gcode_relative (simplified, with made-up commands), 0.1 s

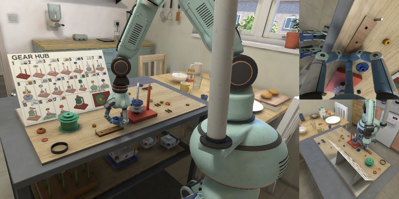R 290 253 34, 1 1 -100, 99 -11 1, 0, tips 0 -8 131, 8 4 132, -6 3 132. Base. Camera -295 715 466, 62 -68 -39, -71 -70 8

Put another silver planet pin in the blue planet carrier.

G91 G1 X-2.3 Y-5.4 Z14.8
